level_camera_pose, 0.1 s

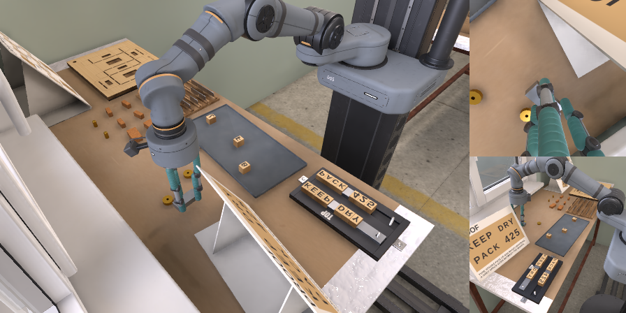R -132 614 513, 3 100 -4, 70 -6 -71, 38. Base. Camera 1474, -2 69 73, 100 3 0
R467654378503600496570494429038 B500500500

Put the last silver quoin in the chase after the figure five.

R473650389506600498579495439029
